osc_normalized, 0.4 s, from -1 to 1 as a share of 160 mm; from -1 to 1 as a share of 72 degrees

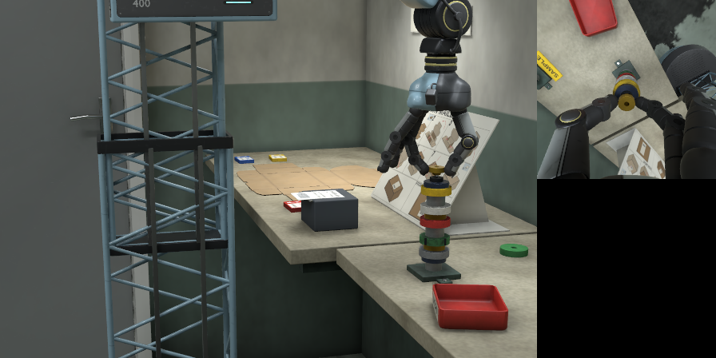R 492 473 222, 0 -1 -100, -59 -81 0, 28, tips 0 -26 176, 30 96 176, 0 25 178, -30 95 176. Base. Camera 1917 -150 511, -96 20 -20, 20 98 -1

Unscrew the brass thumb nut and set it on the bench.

[-0.003, 0.001, -0.002, 0.001, 0.001, -0.470, 0.48, 0.000, -0.038, 0.001, 0.000, 0.092, -0.057, 0.000, 0.039, 0.002, 0.000, 0.101, -0.057, 0.000, 0.000, 0.000]
